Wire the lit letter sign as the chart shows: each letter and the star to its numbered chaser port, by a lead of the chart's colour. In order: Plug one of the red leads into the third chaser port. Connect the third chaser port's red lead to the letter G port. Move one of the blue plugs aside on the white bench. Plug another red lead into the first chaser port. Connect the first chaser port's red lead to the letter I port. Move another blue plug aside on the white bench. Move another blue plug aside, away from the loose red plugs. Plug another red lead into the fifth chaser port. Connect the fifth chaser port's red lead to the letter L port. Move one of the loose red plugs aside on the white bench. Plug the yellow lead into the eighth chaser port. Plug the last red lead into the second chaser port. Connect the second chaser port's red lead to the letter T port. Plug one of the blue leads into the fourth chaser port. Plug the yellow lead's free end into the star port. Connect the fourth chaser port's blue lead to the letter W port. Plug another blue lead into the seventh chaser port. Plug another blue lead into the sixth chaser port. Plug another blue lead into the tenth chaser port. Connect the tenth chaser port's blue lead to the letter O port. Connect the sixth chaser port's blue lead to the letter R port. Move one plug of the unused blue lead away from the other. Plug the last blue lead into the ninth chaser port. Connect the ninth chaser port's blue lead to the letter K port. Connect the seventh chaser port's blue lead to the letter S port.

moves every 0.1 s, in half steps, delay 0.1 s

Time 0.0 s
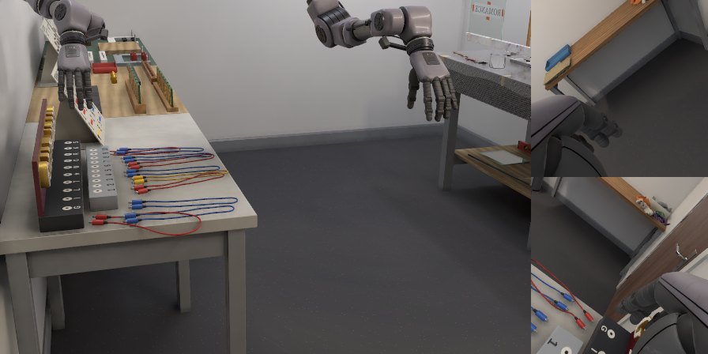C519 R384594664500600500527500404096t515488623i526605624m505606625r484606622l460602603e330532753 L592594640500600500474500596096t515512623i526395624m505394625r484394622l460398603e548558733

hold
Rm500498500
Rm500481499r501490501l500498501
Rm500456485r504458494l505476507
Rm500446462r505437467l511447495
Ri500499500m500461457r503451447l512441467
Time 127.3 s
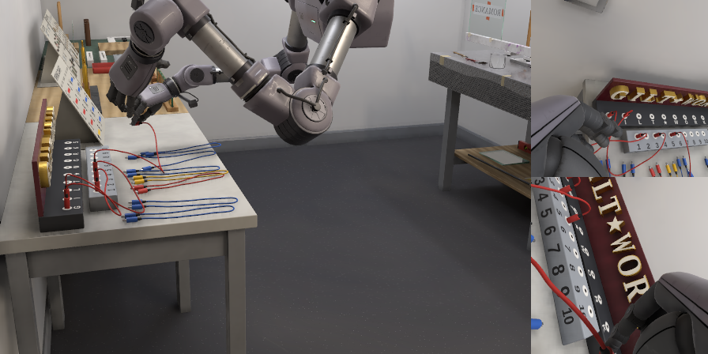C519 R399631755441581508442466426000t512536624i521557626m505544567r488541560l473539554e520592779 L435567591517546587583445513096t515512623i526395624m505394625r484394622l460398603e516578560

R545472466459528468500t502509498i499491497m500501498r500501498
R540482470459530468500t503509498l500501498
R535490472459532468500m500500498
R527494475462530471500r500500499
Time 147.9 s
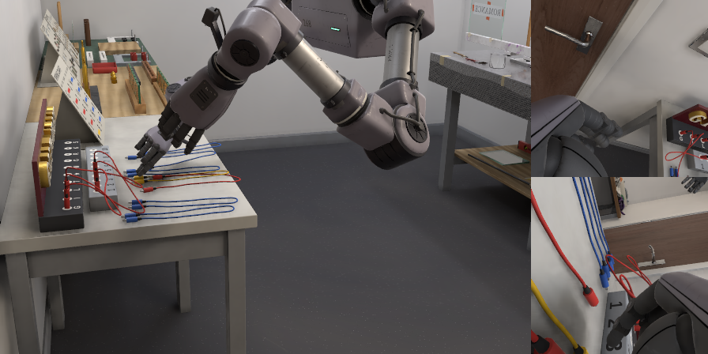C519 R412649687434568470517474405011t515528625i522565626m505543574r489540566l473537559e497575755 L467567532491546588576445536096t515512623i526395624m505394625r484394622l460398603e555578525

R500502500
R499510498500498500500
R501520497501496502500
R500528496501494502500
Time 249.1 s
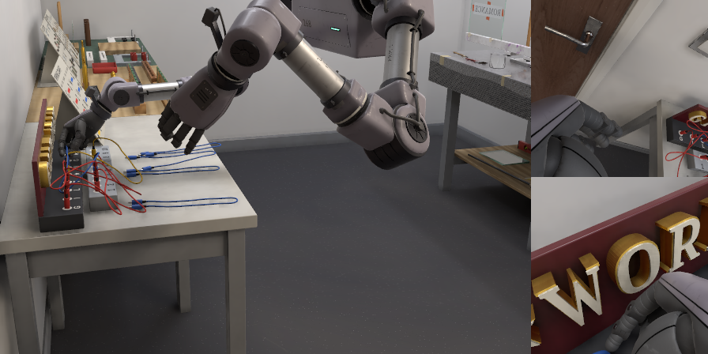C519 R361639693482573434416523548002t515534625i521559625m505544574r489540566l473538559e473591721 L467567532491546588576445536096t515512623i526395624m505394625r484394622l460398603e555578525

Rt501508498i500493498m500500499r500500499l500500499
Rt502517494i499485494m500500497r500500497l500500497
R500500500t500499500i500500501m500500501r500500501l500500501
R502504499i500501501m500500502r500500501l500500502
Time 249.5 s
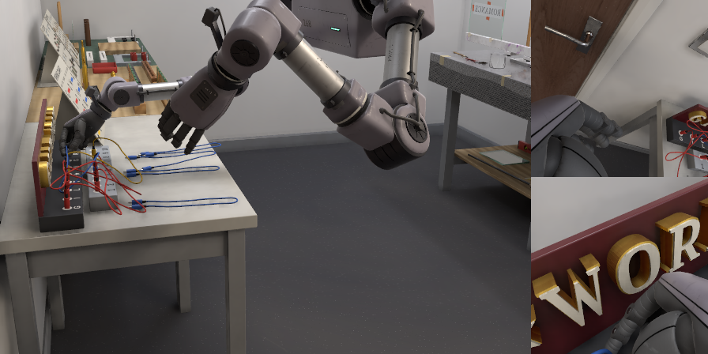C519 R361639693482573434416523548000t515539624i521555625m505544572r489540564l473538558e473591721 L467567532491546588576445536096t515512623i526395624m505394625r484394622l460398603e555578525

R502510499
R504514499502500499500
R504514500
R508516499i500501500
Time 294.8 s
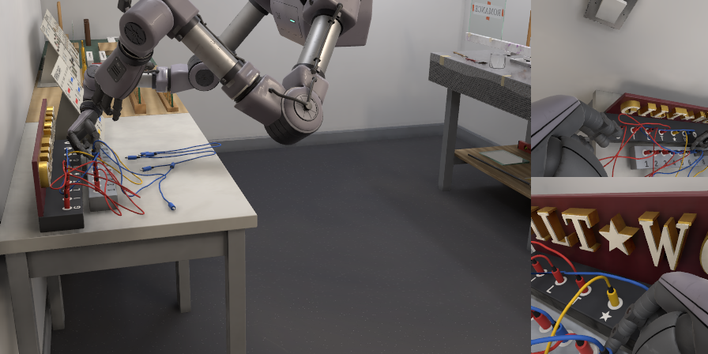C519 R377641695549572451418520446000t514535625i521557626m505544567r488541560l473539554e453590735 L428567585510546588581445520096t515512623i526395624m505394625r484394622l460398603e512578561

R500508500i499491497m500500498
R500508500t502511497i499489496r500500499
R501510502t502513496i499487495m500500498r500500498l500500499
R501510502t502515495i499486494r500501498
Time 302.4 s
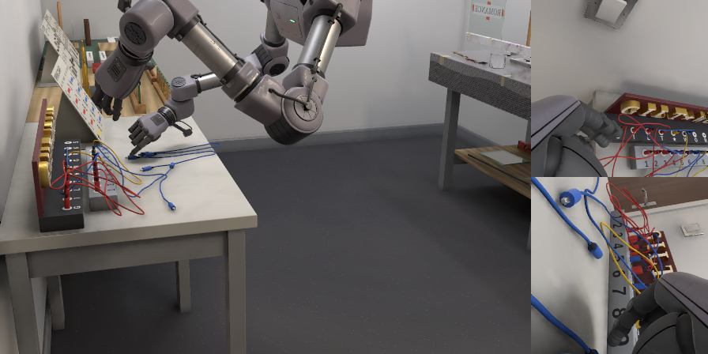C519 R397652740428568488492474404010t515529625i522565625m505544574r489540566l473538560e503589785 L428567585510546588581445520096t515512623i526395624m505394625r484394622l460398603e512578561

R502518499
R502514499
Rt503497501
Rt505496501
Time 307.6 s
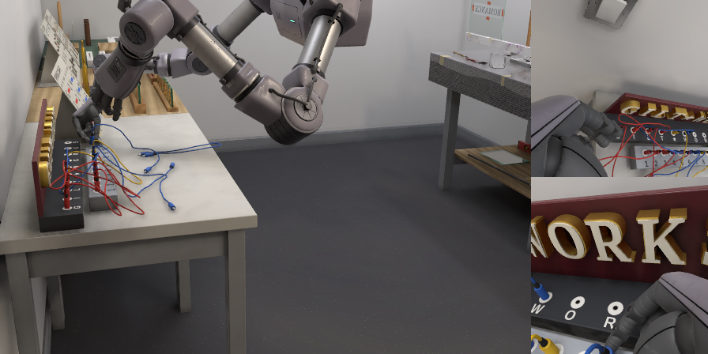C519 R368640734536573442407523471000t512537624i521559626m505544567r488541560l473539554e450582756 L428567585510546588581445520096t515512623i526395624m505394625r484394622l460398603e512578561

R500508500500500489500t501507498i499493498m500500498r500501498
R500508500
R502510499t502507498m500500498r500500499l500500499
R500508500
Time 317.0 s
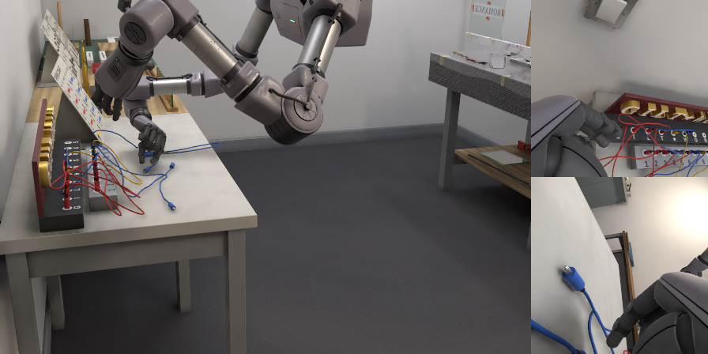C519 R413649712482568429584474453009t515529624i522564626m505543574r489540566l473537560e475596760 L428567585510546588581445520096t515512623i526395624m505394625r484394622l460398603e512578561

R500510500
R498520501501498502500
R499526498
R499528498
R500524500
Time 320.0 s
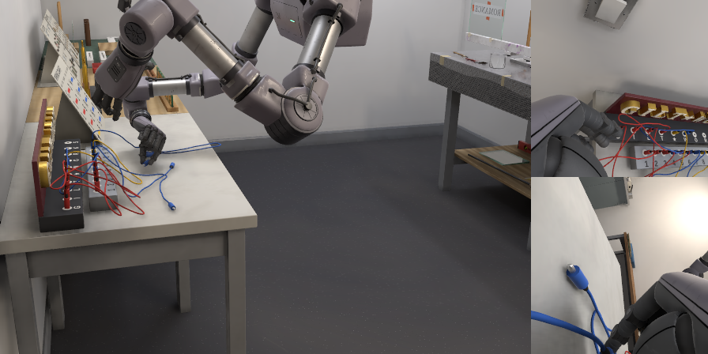C519 R412650712482568429585475454000t513535624i521557627m505544566r488541559l473539553e474597759 L428567585510546588581445520096t515512623i526395624m505394625r484394622l460398603e512578561

R508452486501496485500
R510440475501496480500t502507498i499494498m500500501
R509434456502498478500
R509432437501502474500
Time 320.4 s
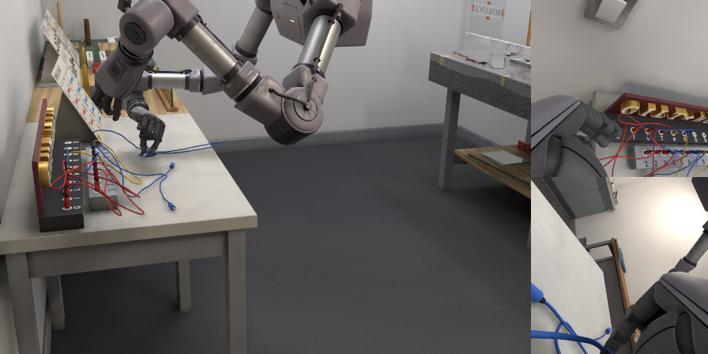C519 R414639709491571430582466455000t513535625i521557626m505544567r488541560l473539554e474596760 L428567585510546588581445520096t515512623i526395624m505394625r484394622l460398603e512578561

R505436420500506472500t502508498i499492498
R499442411502510471500i499492497
R491448407503518469500t502506498i500493497
R483454408503524469500i500494498
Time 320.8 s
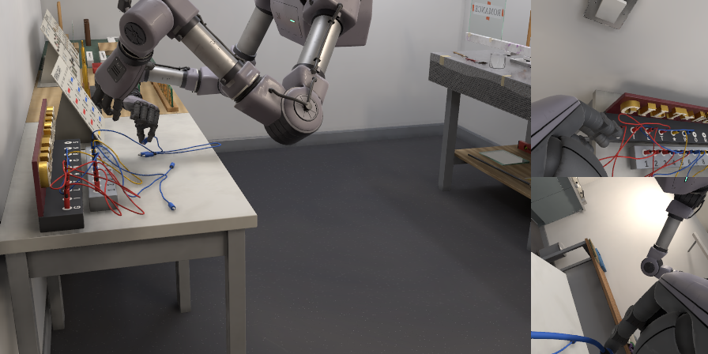C519 R415626692502573432571451450000t513535625i521556626m505544568r488541560l473539554e473598753 L428567585510546588581445520096t515512623i526395624m505394625r484394622l460398603e512578561

R473464416507528466500
R462470420510534462500t502507498
R454480434512538464500
R449486448514542463500i500492497
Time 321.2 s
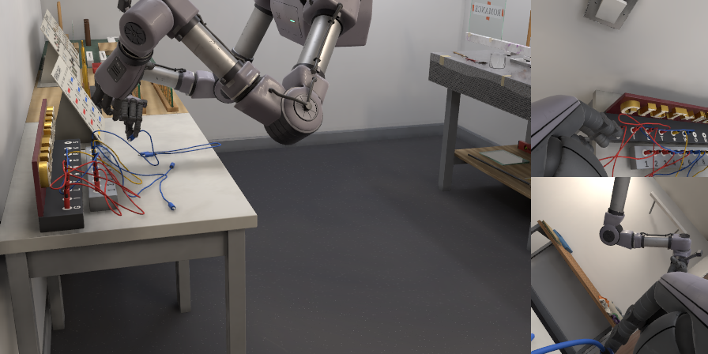C519 R410620676506575435549440436000t513535624i521557627m505544568r488541560l473539554e470600740 L428567585510546588581445520096t515512623i526395624m505394625r484394622l460398603e512578561

R442494470518544463500t502508498
R437498491519544465500i500491497m500500499r500500499l500500499
R435502513521546469500t502509498m500501498r500501499l500501499
R433504531523548470500r500501498l500501498
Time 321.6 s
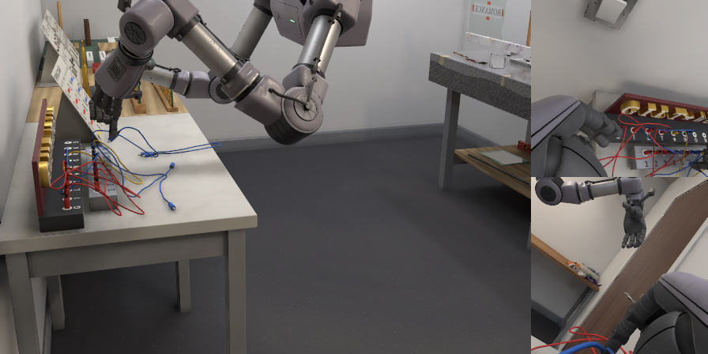C519 R397618669509582443505442418000t512535624i521557626m505544567r488541559l473539554e467599733 L428567585510546588581445520096t515512623i526395624m505394625r484394622l460398603e512578561

R436504547523546475500m500500498
R437504560523546475500m500500499
R441504566520546478500
R440502569517548477500
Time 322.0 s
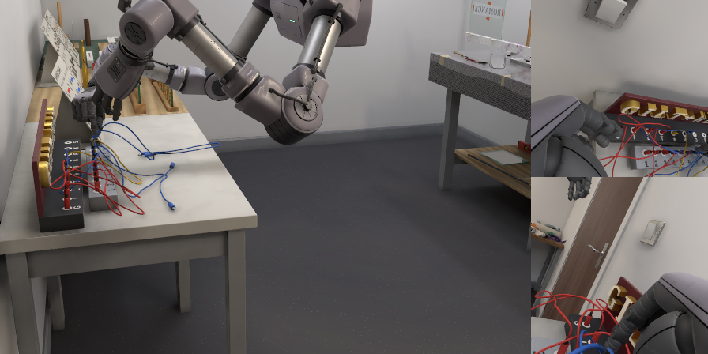C519 R386619678509587452472456415000t512536625i521557626m505544565r488542558l472539552e464597735 L428567585510546588581445520096t515512623i526395624m505394625r484394622l460398603e512578561

R444500568515550477500
R451500563511552477500
R455502557504556477500
R460506549500556477500
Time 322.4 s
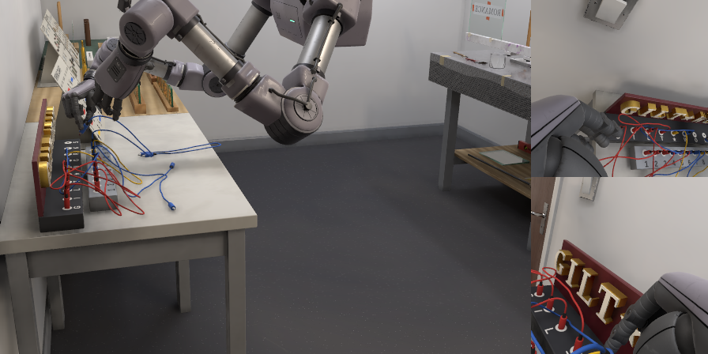C519 R373618693509590457433473431000t512536625i521557626m505544565r488542558l472539552e462595740 L428567585510546588581445520096t515512623i526395624m505394625r484394622l460398603e512578561

R466510540495556476500
R470512534491556476500
R478518532489556476500
R481524535487558477500
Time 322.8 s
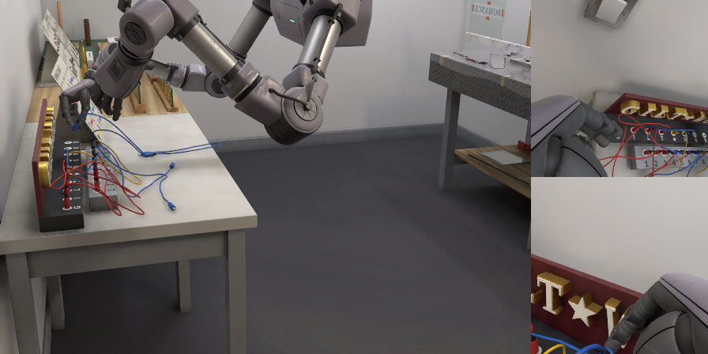C519 R366620700506586449408485464000t512536624i521557626m505544565r488542558l472539552e464596742 L428567585510546588581445520096t515512623i526395624m505394625r484394622l460398603e512578561

R486530537487558477500
R487534539485556476500
R487540535484554478500
R489542528484552478500
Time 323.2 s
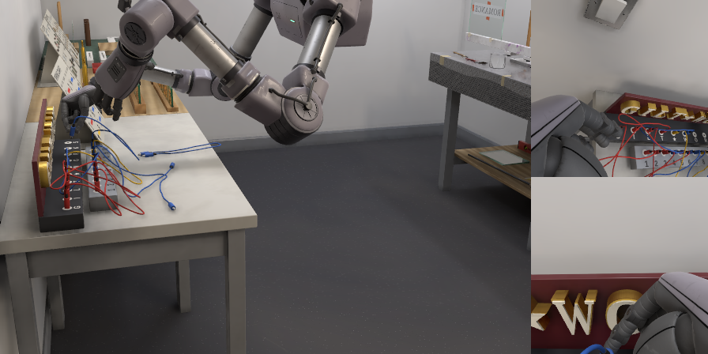C519 R362625707498579439400501504000t512536624i521557626m505544565r488542558l472539552e468598742 L428567585510546588581445520096t515512623i526395624m505394625r484394622l460398603e512578561

R489544517482550479500
R489542506482544481500
R489538500486536484500
R490536497488530485500
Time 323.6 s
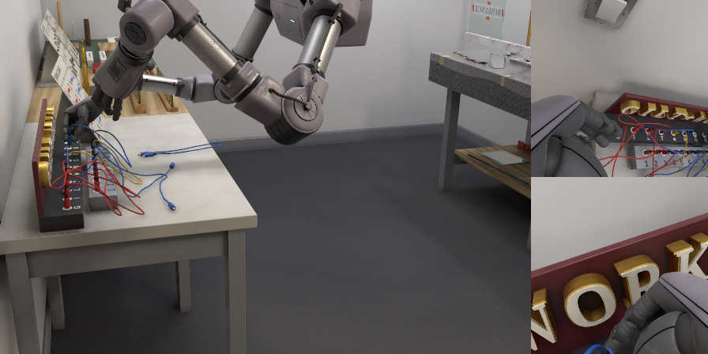C519 R359634709487572432408518536000t512536624i521557626m505544565r488542558l472539552e470600739 L428567585510546588581445520096t515512623i526395624m505394625r484394622l460398603e512578561

R493532498493526488500t502506498i499493498
R496526500497520491500i500494498m500500501r500500501l500500501
R497516499498512494500m500500502r500499502
Rl500499502
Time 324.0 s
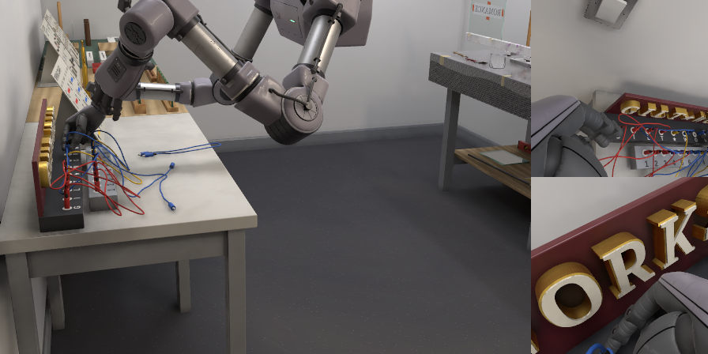C519 R357640709481569430417527549000t512535624i521557627m505544565r488542558l472539553e470600734 L428567585510546588581445520096t515512623i526395624m505394625r484394622l460398603e512578561

Rm500500502
hold
R500500500t502507498i499493498r500500501
R498502501504500499500t502509498i499491497m500500499r500501500
R497506499508500497500r500501499l500501499
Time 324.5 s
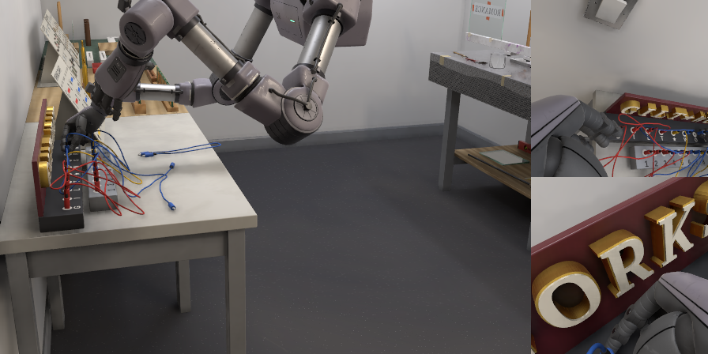C519 R357640709481569430418527550000t512536624i521557627m505544568r488541560l473539554e470600733 L428567585510546588581445520096t515512623i526395624m505394625r484394622l460398603e512578561

R497508499m500500498r500501498l500501498
R499510498504500499500m500500498
R501510502t503509497
R501508502
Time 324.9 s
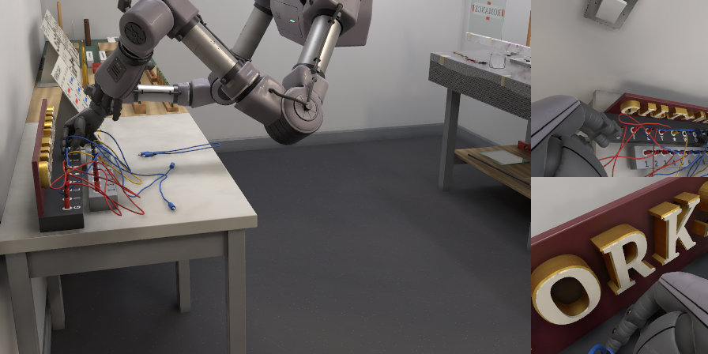C519 R357642709482572433418527551000t512536624i521557627m505544565r488542558l472539553e469599732 L428567585510546588581445520096t515512623i526395624m505394625r484394622l460398603e512578561

R501508502
R503508501
R502510499
R504512499t502511497i499489496m500500499r500500499l500500499
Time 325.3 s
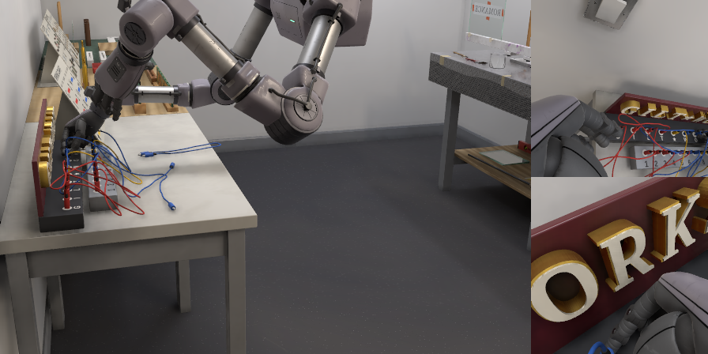C519 R357643709482572433418526551000t512536624i521557626m505544565r488542558l472539553e469600732 L428567585510546588581445520096t515512623i526395624m505394625r484394622l460398603e512578561

Rt502512496i499488495r500500498
R504510500t503514496i499487495m500501498l500501499
Rt503516495i499486495r500501499
Rt504518494i499485494
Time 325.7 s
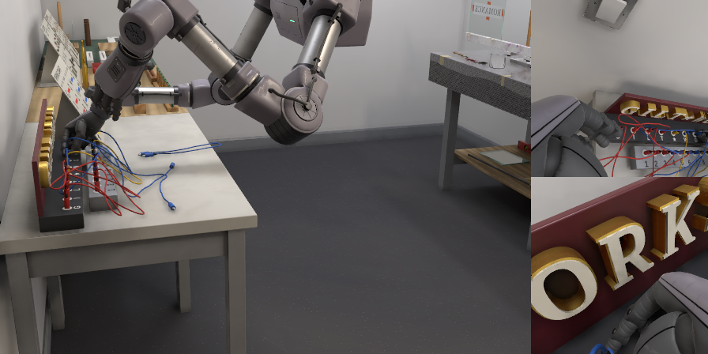C519 R357644709482572433418526551000t512536624i521556626m505545563r488542556l472540551e469600732 L428567585510546588581445520096t515512623i526395624m505394625r484394622l460398603e512578561

Ri499484494
Rt504517495
R504506499t502508498i500493498
R502504499t500500499i500501500
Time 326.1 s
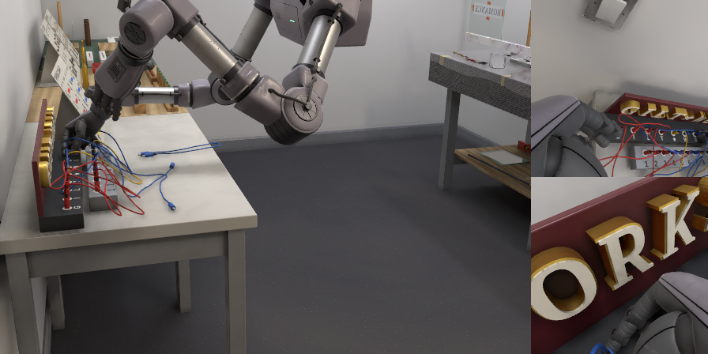C519 R357644709482572433418526551000t512536624i521556626m505545563r488543556l472540551e469600732 L428567585510546588581445520096t515512623i526395624m505394625r484394622l460398603e512578561

R500500500t500499500
R500494500i500501500
R499482498501500502500t500499500
R500472494505500507500i500501500
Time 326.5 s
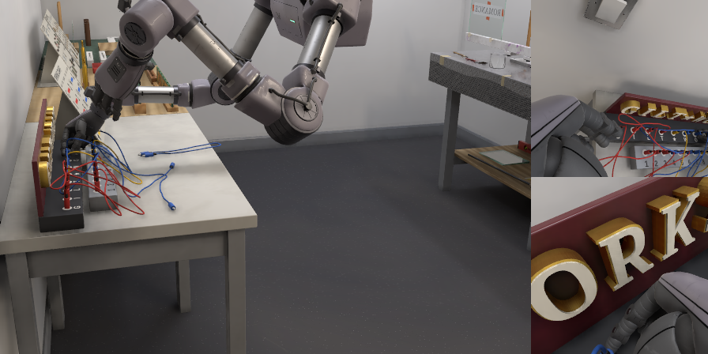C519 R357643709482572433418527551003t512534624i521558627m505545563r488543556l472540551e469600732 L428567585510546588581445520096t515512623i526395624m505394625r484394622l460398603e512578561

R501476491t500496499i500504499
R500490496
Rt501498500m500499503r500499503l500499502
Rt502501501i500501500m500498507r500498506l500499504
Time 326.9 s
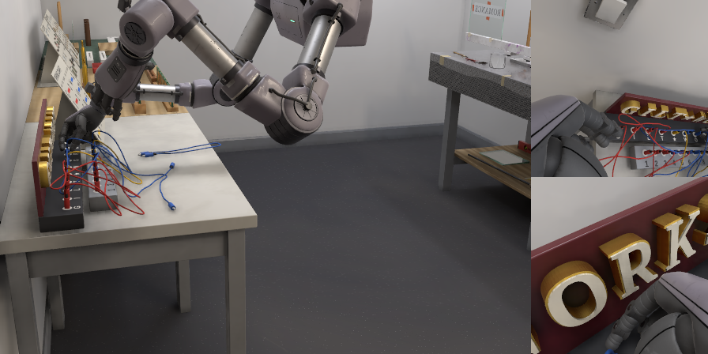C519 R357639708480573435417523552008t511530624i522561626m505545563r488543556l472540551e470600731 L428567585510546588581445520096t515512623i526395624m505394625r484394622l460398603e512578561

Rt503500501i500499500m500499508r500498507l501497508
R500498500t503503500i500495500m500500508r500498507
R501498502501498502500t502506500i500494500m500500505l500499504
R501498504
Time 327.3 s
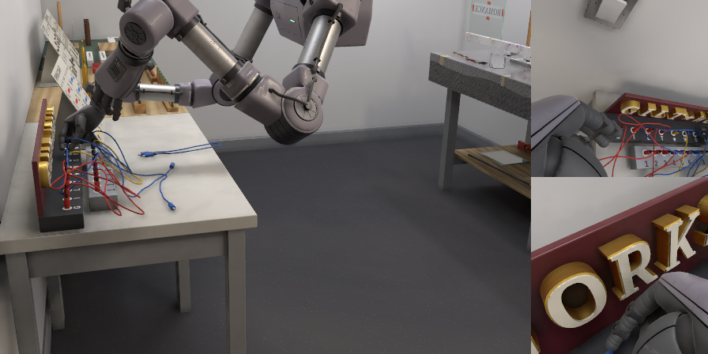C519 R357639708480573435417523551004t515532624i521559626m505544573r489540565l473537559e470600731 L428567585510546588581445520096t515512623i526395624m505394625r484394622l460398603e512578561

Rt500501500
Rt500505498i499493497m500500499r500500499l500500499
Rt500501500i500499500m500501500r500501500
R500502500i500501500m500500501r500500501
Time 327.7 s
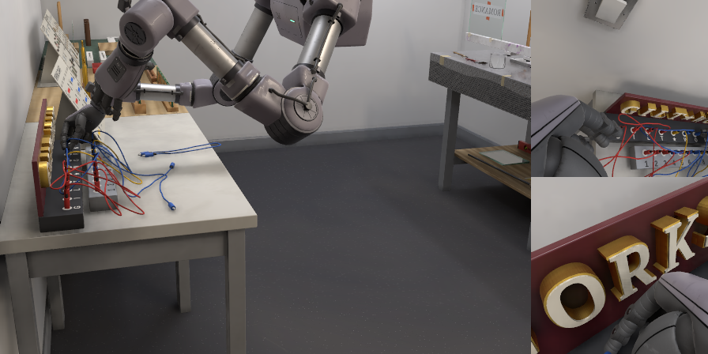C519 R357639709480573435417522551000t515537624i521554625m505544574r489540566l473537559e470600732 L428567585510546588581445520096t515512623i526395624m505394625r484394622l460398603e512578561

R501506497t501503499i500497499m500499500r500499500
R503510497t501508498i500492497m500500497r500500497l500501498
R505512496t500508497i499491497m500500497r500500497l500500497
R506512498m500500497r500500497
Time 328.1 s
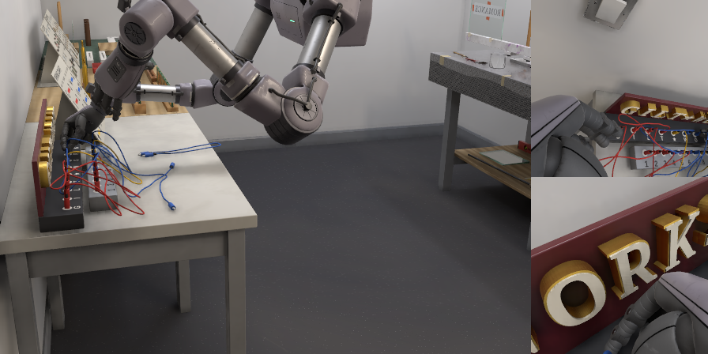C519 R357639708479573435417522551000t515537624i521553625m505544572r489540564l473538558e470600731 L428567585510546588581445520096t515512623i526395624m505394625r484394622l460398603e512578561

R506510498t501507498i500494498m500500497r500500497l500500498
Rt501507498m500500497l500500498
Rt501506498m500500497r500500497l500500498
Ri500496499m500500497l500501498
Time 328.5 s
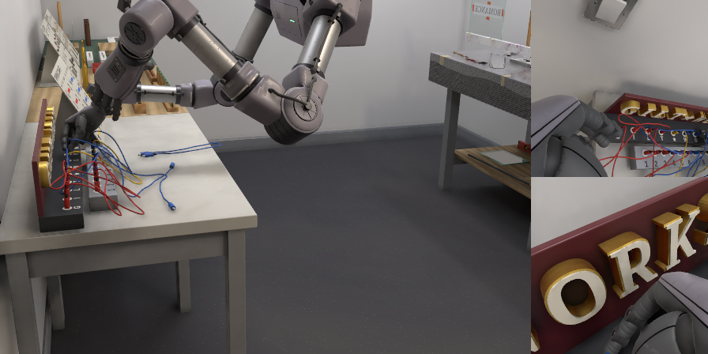C519 R357640708479573435417522551000t515536624i521552625m505544569r489540561l473538555e471600731 L428567585510546588581445520096t515512623i526395624m505394625r484394622l460398603e512578561

R504510499t501506499m500500497r500501498
R501510497m500501498
R501512497r500502499
R506514498t501506499i500497499m500500501r500501500
R508518499t500505499i500498500m500500502r500500501l500500501
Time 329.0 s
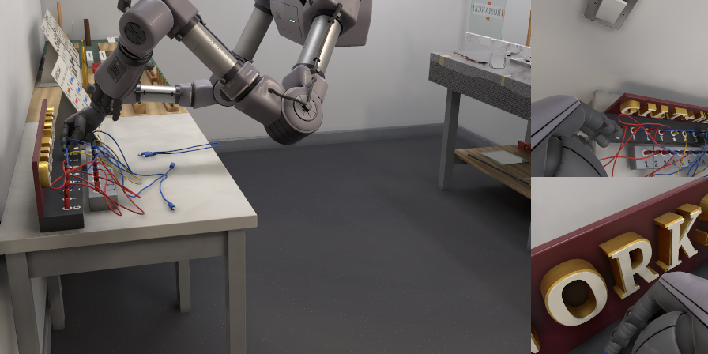C519 R357640708479573435417522551000t515535625i521552625m505544565r488541558l473539553e470600731 L428567585510546588581445520096t515512623i526395624m505394625r484394622l460398603e512578561

R510522498t500504499i500499500m500499503r500499503l500500502
R510524498t500504499m500500503r500499503
R512526498t500503499i500500499m500500503r500499503l500500502
R510526498i500501500m500500503l500499502
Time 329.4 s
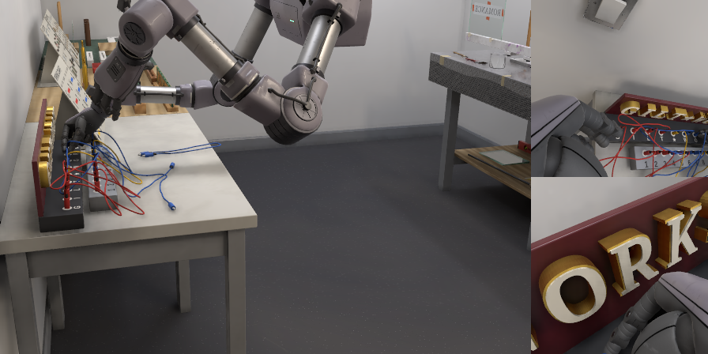C519 R357641708479573435417521551000t515535625i521552625m505544568r489541561l473539555e471600731 L428567585510546588581445520096t515512623i526395624m505394625r484394622l460398603e512578561

R512528498r500500502l500499502
hold
R514526497500500496500m500500501l500500501
Rr500500501l500500501
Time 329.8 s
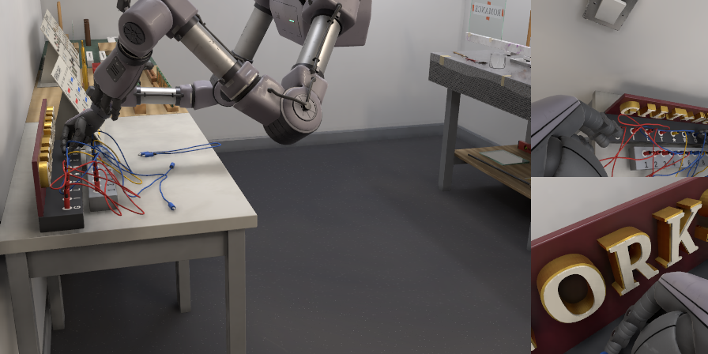C519 R357641708478572434416521551000t516534625i521552625m505544571r489541564l473538557e471601731 L427567586509546588581445520096t515512623i526395624m505394625r484394622l460398603e512578561

Rm500500501
hold
R512518498t500501500
R506504500t500499500i500501500
R507492506502500495500m500500499
R509482518505500496500t500499500
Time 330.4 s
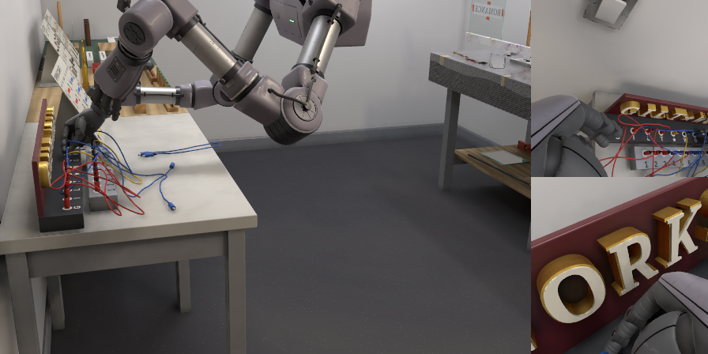C519 R357641708479573434417522551000t516534625i521553625m505544572r489541564l473538558e470600731 L428567585510546588581445520096t515512623i526395624m505394625r484394622l460398603e512578561

R509464524512500498500t500498500i500500499
R508446523522498496500t500498500i500501500
R513436519533496492500t500495500i501508501m500500501
R527434522543496489500t500495500i501510501m500500502r500500501l500500501
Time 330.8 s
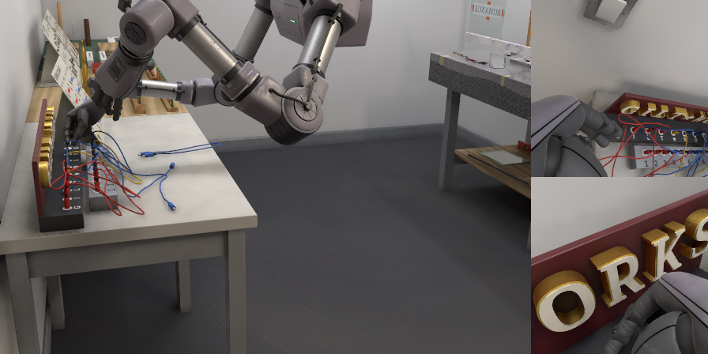C519 R359634713481578441417519552001t516532625i521554625m505544571r489541564l473538558e471600733 L428567586510546588581445520096t515512623i526395624m505394625r484394622l460398603e512578561

R547446536545496488500t500497500m500500502
R565462549545496488500r500500501l500500501
R575480558541496489500t499501500m500500501
R578486563539496490500
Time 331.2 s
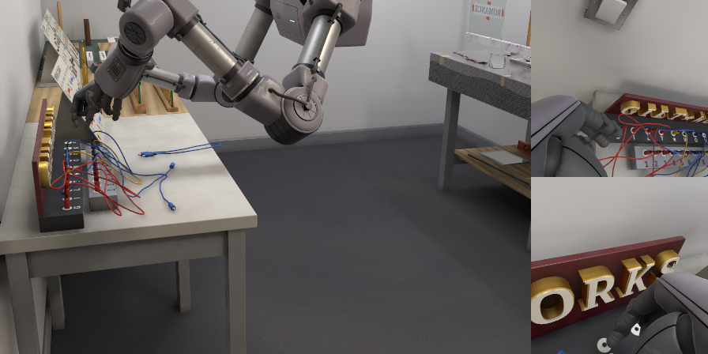C519 R368624721489594467417509555010t516528625i522564626m505544573r489541565l473538559e472601730 L428567585510546588581445520096t515512623i526395624m505394625r484394622l460398603e512578561

R581490564537496491500
R579494565534498489500
R576498562533498490500
R569498555529498492500
